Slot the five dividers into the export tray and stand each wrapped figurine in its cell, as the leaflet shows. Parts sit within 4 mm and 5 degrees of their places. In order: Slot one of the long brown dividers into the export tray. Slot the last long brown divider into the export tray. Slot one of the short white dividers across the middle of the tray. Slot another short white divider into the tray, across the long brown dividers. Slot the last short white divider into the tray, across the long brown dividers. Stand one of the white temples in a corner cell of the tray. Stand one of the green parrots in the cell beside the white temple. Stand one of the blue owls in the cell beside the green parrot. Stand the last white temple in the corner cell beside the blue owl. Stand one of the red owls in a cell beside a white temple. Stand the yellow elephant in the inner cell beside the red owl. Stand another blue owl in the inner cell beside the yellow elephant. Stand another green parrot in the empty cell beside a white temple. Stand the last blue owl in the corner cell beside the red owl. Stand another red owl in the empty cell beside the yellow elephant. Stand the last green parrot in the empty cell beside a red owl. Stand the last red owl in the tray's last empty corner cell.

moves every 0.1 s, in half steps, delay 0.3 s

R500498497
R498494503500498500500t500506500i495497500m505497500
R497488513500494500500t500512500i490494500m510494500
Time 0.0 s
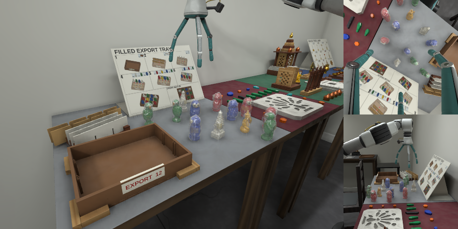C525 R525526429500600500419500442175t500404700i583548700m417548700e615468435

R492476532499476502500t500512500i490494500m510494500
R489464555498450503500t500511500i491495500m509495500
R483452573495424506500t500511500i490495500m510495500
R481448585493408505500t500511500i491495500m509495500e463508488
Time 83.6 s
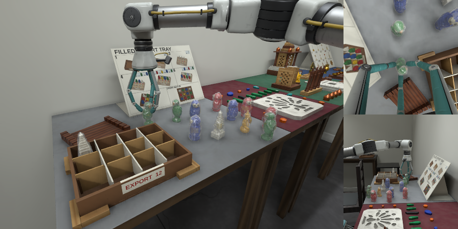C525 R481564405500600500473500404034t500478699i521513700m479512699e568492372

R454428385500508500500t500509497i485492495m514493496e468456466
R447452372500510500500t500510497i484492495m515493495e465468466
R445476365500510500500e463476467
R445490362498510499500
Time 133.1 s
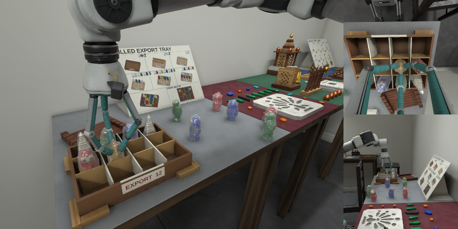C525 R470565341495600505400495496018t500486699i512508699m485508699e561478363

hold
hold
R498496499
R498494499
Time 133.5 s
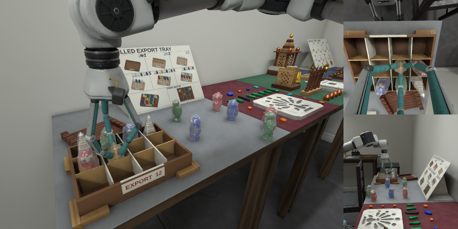C525 R470566341495600505400495496018t500486699i512508699m485509699e561478363

R497496500
R498500499
hold
hold
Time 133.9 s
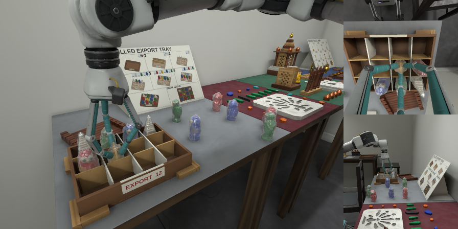C525 R470566341495600505400495496018t500486699i512508699m485509699e561478363

R500500497
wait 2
Rt500503499i494497498m508496497
R500498497t500499500i500500501m501500500
Ri501501500m499500500
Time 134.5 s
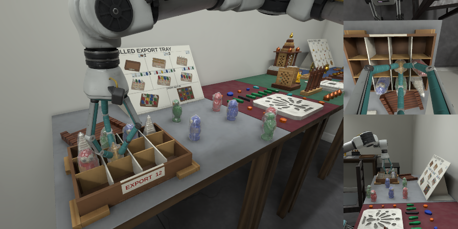C525 R470566341495600505400495496018t500486699i512508699m485509699e561479363

R498496499t500499500i501501500m499501500
R498496499t500498500i502501500m499501500
R500492497t500497500i502501500m498501500
R500480497t500498500
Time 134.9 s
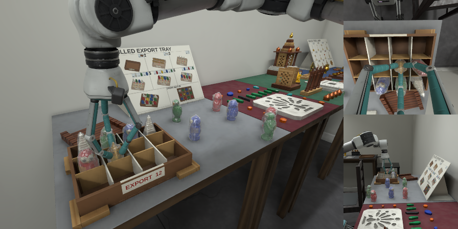C525 R470566341495600505400495496021t500485699i513509699m483510699e561479363

R500462497
R506428502
R516402508500504500500t500499500i501501500m501500500e526456493
R544394528498522499500t500498500i502501500e550448502
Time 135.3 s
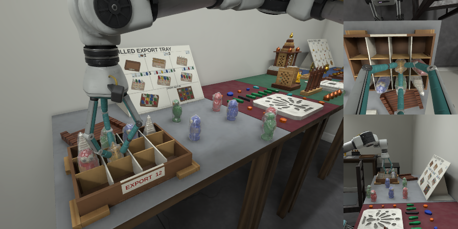C525 R470565341495600505400495496026t500482699i515510699m481511699e561478363

R570406550498542499500e571448511
R595434570497564497500i502500500e593460525
R612462581495578496500t500499501e604472531
R620482588494586498500e610482533
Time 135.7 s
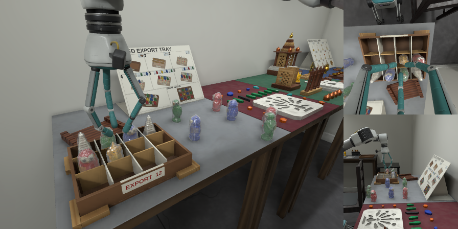C525 R475548346495600505400495506028t500480699i517511699m482511699e569469363

R622492587494588498500e612488530
R622496587494590498500e616492525
R621502586494588498500e614498521
R616512585496582499500e611506519
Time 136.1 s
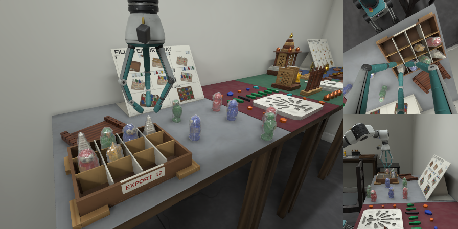C525 R492544358498600504411496545029t500479700i518510699m482511699e582466367

R607524577496572499500
R586540560498554499500
R559550541498534499500
R532548521
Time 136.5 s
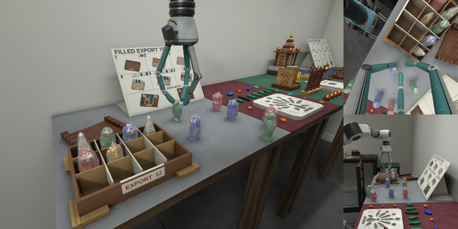C525 R515545375499600501447499585029t500479700i518510699m482511699e607465371

R513538506
R503522500500502500500
R500510497
hold
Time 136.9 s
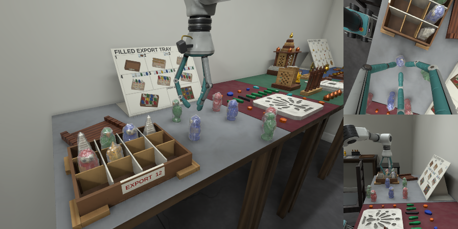C525 R522553380500600500460500592029t500479700i518510699m482511699e613469373

hold
hold
R500510497501502498500t500498500i502501500m498501500
R500524497t500492500i507504500m493504500
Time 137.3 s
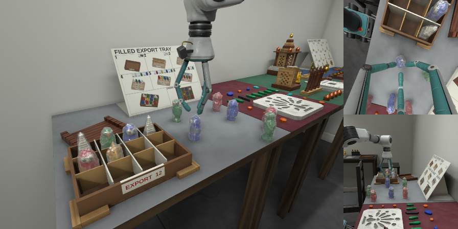C525 R523555380500600500461500592029t500479700i518510699m482511699e614470374

R500542497500504500500t500489500i510506500m490506500e498512506
R500552497500504500500e498518509
R500546497502504501500m496502500
R500534497
R500518497
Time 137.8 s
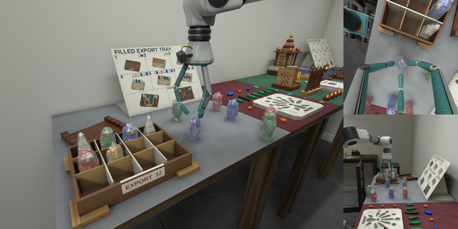C525 R523560380500600500462500593048t500469700i526515699m474515700e613471375

hold
hold
hold
hold
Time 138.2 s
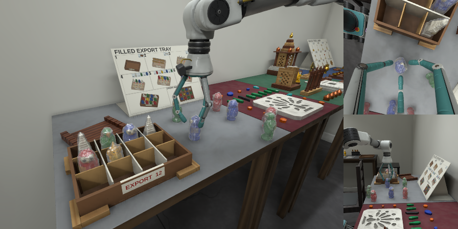C525 R523565380500600500463500593053t500468700i529517699m472516700e612473375

Rt500506500i496497500m504497500
hold
Rt500506500i496498500m504498500
Rt500506500i496498500m504498500
Rt500506500i496498500m504498500
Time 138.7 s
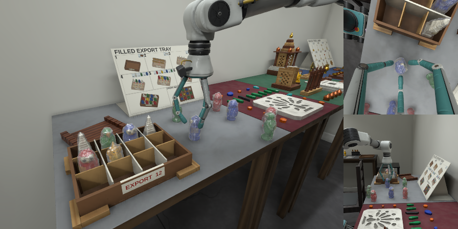C525 R523566380500600500463500593047t500471700i526515699m474515700e613473375

Rt500506500i496498500m504498500
Rt500501499i496498500m500500499
Ri496498500
Rt500505499i497498499m504497499
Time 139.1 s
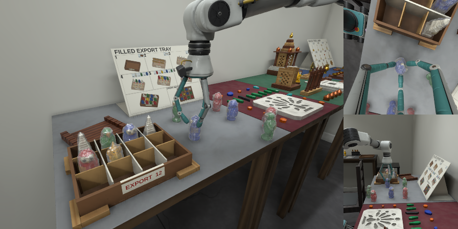C525 R523566380500600500463500593036t500478700i521512699m478513700e613473375

Rt500510498i494496498m510494498
Rt500511497i492495497m512493497
Ri491495497
R500488497t500508498
R500472497500498500500i491494497m511492497
